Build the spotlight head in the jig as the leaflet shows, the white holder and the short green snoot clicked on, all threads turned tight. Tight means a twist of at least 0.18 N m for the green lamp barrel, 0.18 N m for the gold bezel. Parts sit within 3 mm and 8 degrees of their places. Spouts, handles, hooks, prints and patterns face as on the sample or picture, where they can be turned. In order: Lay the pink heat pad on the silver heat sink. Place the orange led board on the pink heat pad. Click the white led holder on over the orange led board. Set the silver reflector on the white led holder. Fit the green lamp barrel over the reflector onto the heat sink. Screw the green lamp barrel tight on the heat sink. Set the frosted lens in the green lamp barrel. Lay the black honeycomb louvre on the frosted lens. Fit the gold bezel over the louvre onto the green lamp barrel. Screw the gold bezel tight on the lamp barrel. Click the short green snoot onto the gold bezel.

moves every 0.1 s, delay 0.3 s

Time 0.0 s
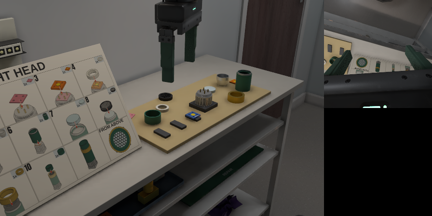C527 R508562407500600500462500408110e573476347

hold
B501497498
B503488492
B505475484
R501500503 B508462476
B510452470
B511444465
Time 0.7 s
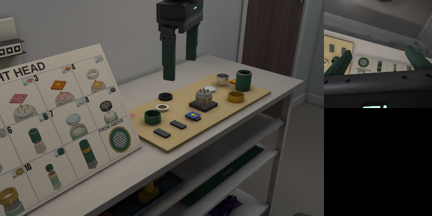C527 R509562410500600501460501408110e574476349

B511439461
B512436459
B512436459
B512439460
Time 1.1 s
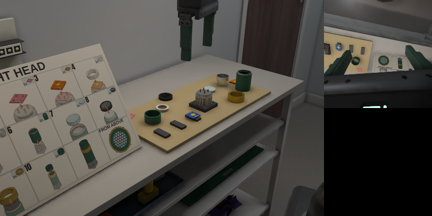C527 R521562440500600500452500412110e579476370

B511444464
B510452469
B508461475
B506473482
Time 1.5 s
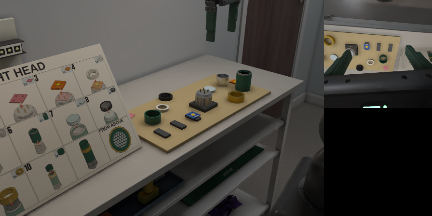C527 R541562474500600500442500419110e589476398

B503485490
hold
hold
hold
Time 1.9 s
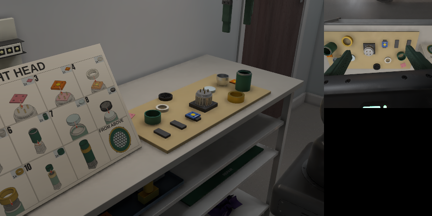C527 R553562493500600500436500423110e597476416

hold
hold
hold
hold
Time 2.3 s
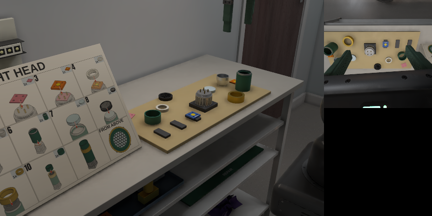C527 R553562493500600500436500423110e598476417

R490505502500500500483
R479512505500499500500
R467520508500498500500
R459525510500497500500
R452529512500495500500
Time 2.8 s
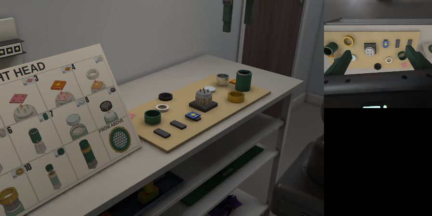C527 R552562493500600500436500423110e597476418

R449531513500493500500
R447532513500493501500
R447532512500493501500
R448532512501493501500
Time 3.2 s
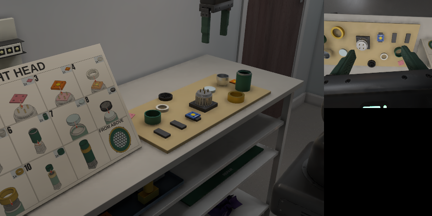C527 R535573497501600500440500420093e585478428

R449533512501493501500
R450534513500493501500
R450534513500493501500
R451535512500493501500
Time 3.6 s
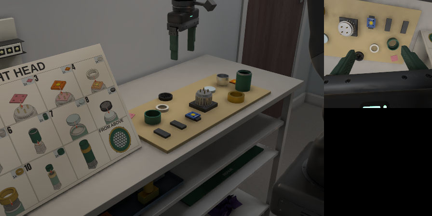C527 R513586503501600500449500414093e566486440

R453536511500493501500
R459535510501494500500
R468531508501495500500
R480523505500496501500
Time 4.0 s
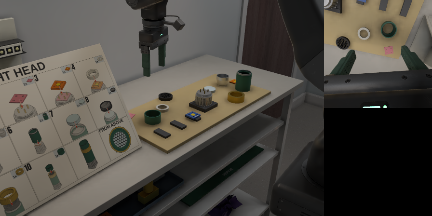C527 R491601508500600500458500409093e547499450

R489517503500497501500
R496509501
hold
hold
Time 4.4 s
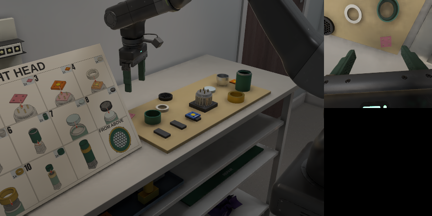C527 R477615512501600500465500406093e535512455

hold
R501499500
hold
R502498500
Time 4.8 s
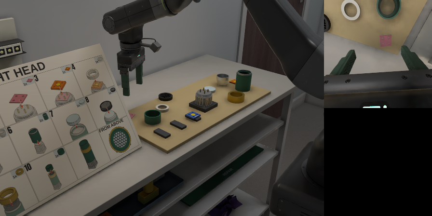C527 R475617512500600500466500406093e533513456

hold
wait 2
R497512499
R493525499500499501500
R492533500
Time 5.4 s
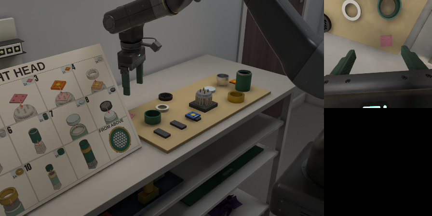C527 R476617512500600500466500406093e534513456

R494531500
R497529499
R500525499
R501520500
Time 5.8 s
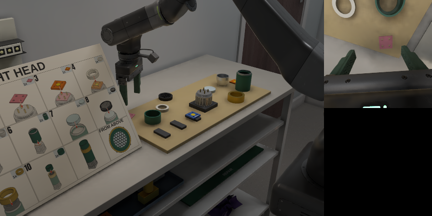C527 R473628512500600500467500406093e530518458

R501515500
R501510500
R501507500
R501503500
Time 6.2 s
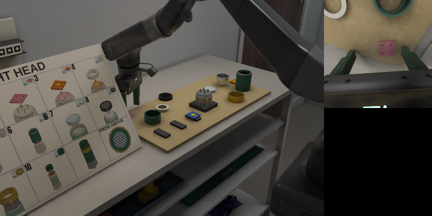C527 R472638512500600500467500406093e526524459

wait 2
R501501499500500500460
R501501499500500500460
R501501499500500500460
hold
R500501499500500500460
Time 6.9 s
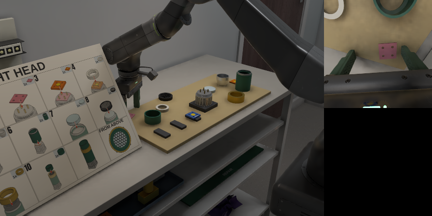C527 R472640512500600500467500406093e525526460

R501501501500500500473
hold
hold
hold
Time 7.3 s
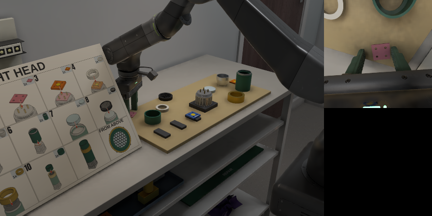C527 R472640512500600500467500406053e525526460

hold
hold
hold
R503495500500500500496
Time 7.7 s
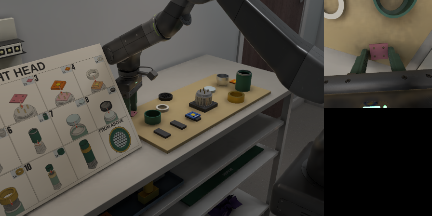C527 R472640512500600500467500406035e525526460

R507485501500501500500
R518474503500503500500
R533469506500505500500
R546469509500507500500
R555473511500510500500
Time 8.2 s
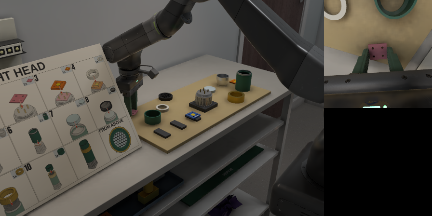C527 R473638513500600500466500406034e527524460

R559478512500512500500
R561482513500513499500
R562486513500512499500
R563489513500512500500
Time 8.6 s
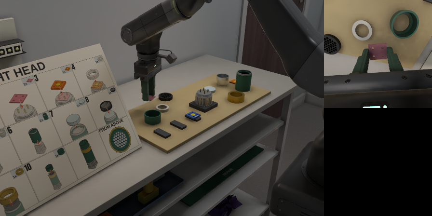C527 R491626516499600500457500410034e539511460

R560492512500512500500
R552496510500511499500
R540501508500509499500
R527505505500506499500
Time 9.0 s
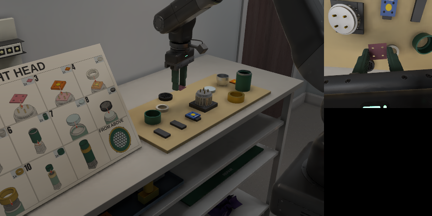C527 R517620522499600500441500419034e554501461

R515505502500503500500
hold
hold
hold
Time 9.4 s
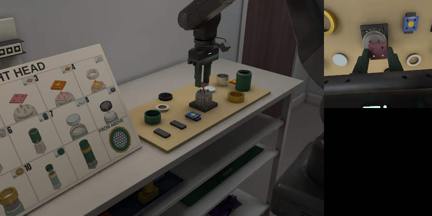C527 R535620526500600500431500428034e562498464

hold
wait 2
R499500499
hold
R500499499
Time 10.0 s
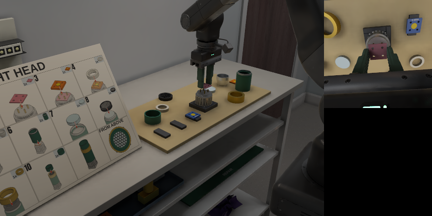C527 R536620526500600500430500428034e563498464

hold
hold
R501503499
R501506499
R500506499
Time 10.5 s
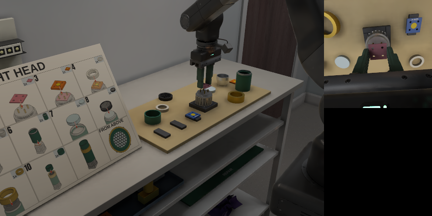C527 R536620526500600500430500428034e563498464

R500505499
R500506499
R501507499
R501506499
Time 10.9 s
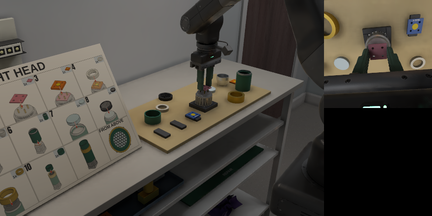C527 R536623526500600500430500428034e562499465

R500505499
hold
hold
hold
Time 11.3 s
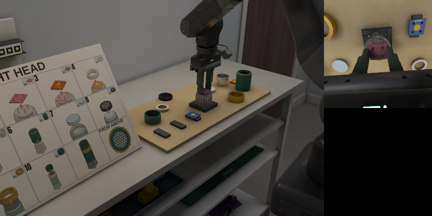C527 R536625526500600500430500428034e561500467

hold
R501499499501500500512
hold
hold
hold
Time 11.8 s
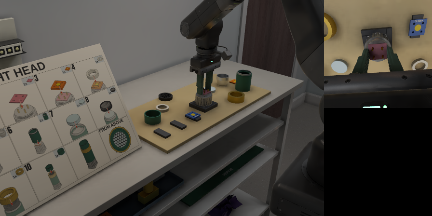C527 R536626526500600500430500428034e561501467

hold
hold
R501494501
R504485504500498500500
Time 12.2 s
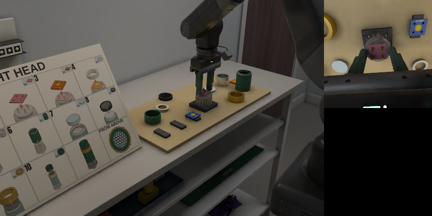C527 R536626526500600501430500428046e561501467

R510478513500492500500
R518477524500485500500
R524480534500477500500
R529484541500469500500
R532489545500464500500
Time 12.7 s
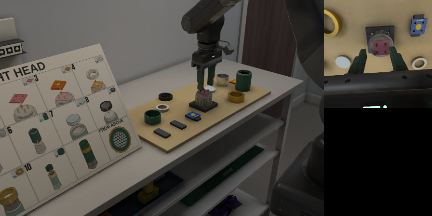C527 R538621529500600501434500425046e563499466

R533493546500463500500
R533497545500463500500
R533500545501462499500
R533503545501462500500
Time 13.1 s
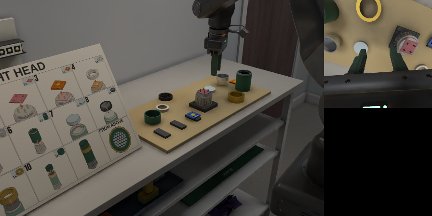C527 R550614546499600500470500405046e570501473

R532505545500463500500
R530509541500464500500
R525512535501467500500
R518513525501474500500
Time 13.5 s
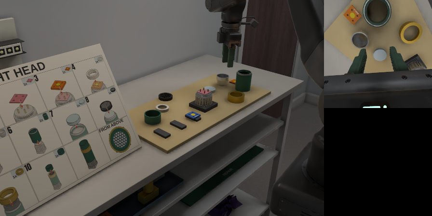C527 R564614566500600500525500403046e576510486

R511513514501482500500
R505510506501489500500
hold
R500500499
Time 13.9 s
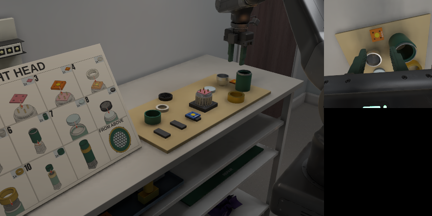C527 R574619581500600499566500425046e580522497

hold
R500499499
R500504499
R500514499500501500500
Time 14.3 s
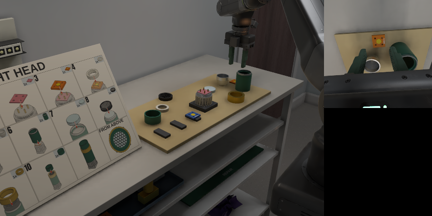C527 R576622583500600500573500432046e580524499

R500521498
R501523498
R501521499
R501521499
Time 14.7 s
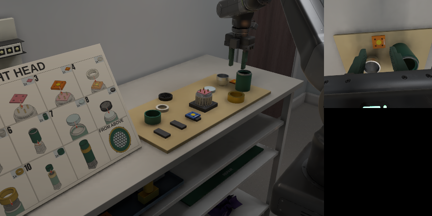C527 R576625583500600500572500431046e580525500

R500518499
R500513498
R500509498
R500506499
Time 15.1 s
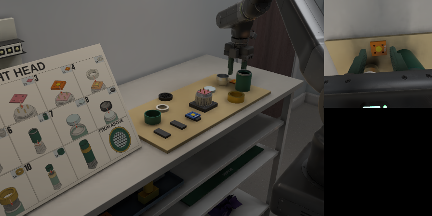C527 R576635583500600500572500431046e580530503

R500503499
hold
hold
hold
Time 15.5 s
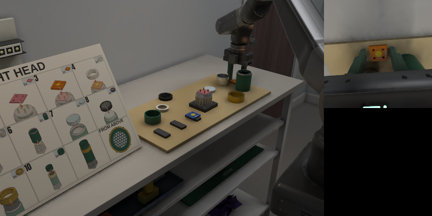C527 R576640583500600500572500431046e579533504

hold
R500499499500500500484
hold
hold
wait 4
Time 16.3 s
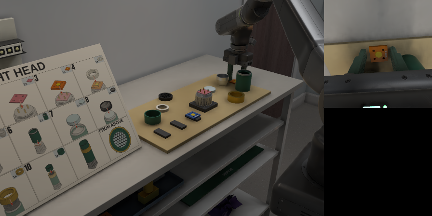C527 R576640583500600500572500431040e579533504

R500499498501500500495
R500493498
R500482499
R499468499
R498457496
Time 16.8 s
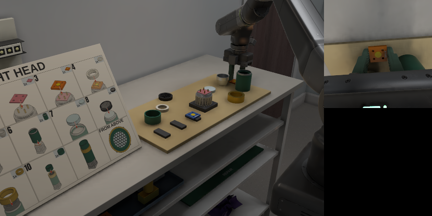C527 R576640583500600500572500431035e579533504

R493451489
R486452478
R478459467
R472469459499501500500
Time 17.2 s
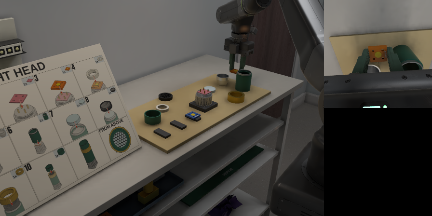C527 R575626582500600501572501431035e580526500

R468480453
R467488451
R466495450
R466500450
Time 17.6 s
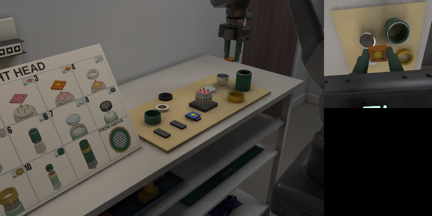C527 R565611568500600500572500430035e577511488

R467506451
R467510452500500500500
R470515455
R475517462
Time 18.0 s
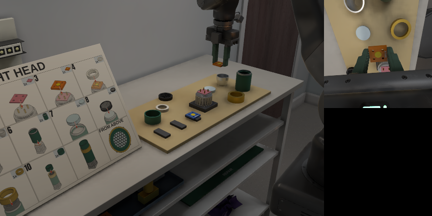C527 R551609547500600500572500430035e572501474

R483518473
R490516484
R495512492
hold
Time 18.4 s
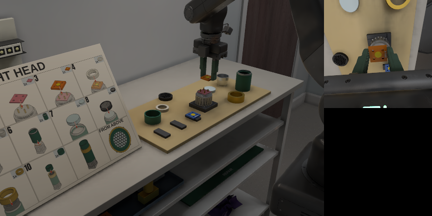C527 R539616530500600500572500430035e566497465

hold
hold
hold
R501502499500501500500
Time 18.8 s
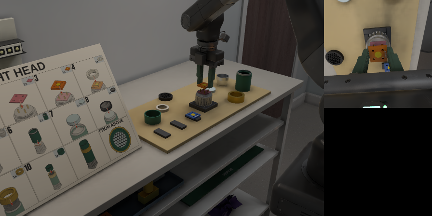C527 R537620527500600500572500430035e563498465

R501506499
R501507500
R500506500
R500505499
R500505499
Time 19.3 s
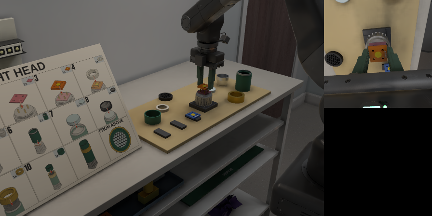C527 R537622527500600500571500430035e563499465

R500505499
R501504499
hold
hold
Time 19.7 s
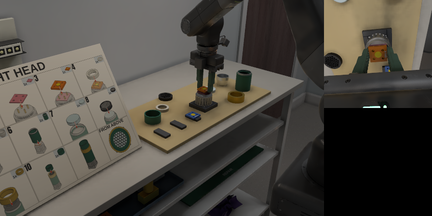C527 R537625527500600500571500430035e562500467

R500499499
hold
R500499499500500500529
hold
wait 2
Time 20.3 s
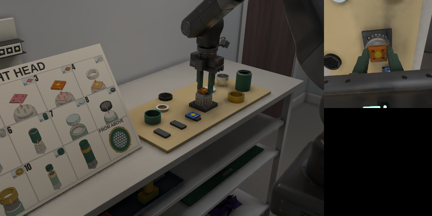C527 R537626527500600500571500430035e561501467

R500498499
R498490499
R493483498
R480482495
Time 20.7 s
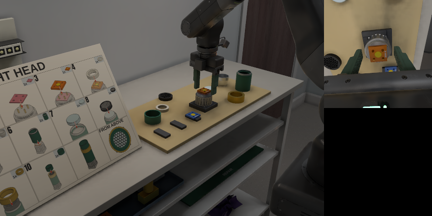C527 R537626527500600500571500430064e561501467

R466488492
R457498490
R454509490
R453517490
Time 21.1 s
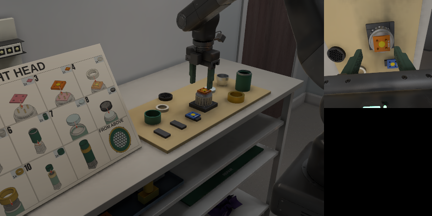C527 R531620526500600500571500430064e561499464

R455520490
R462521492
R471521494
R481518496
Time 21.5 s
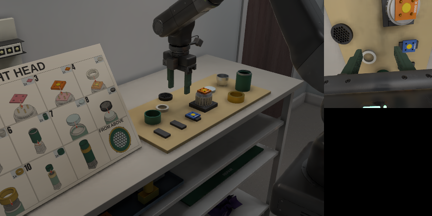C527 R511624522500600500571500430064e551504463

R490513497
R497507498
hold
hold
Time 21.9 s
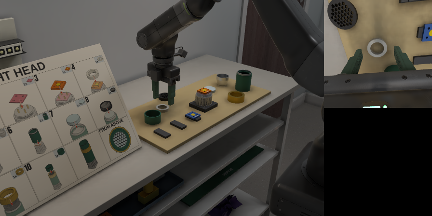C527 R500633520500600500571500430064e541512464

hold
R500506500
R500513500
R500514500
R501509499
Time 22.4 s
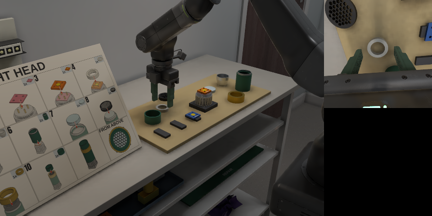C527 R500634520500600500571500430064e540513464

R501504499501500500500
hold
hold
hold
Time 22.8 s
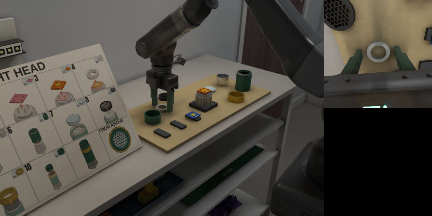C527 R499639520500600500571500430064e538516466

R501499499500500500460
R501499499500500500460
R500499500500500500460
R500499500
R500499499500500500460
R501499499500500500490
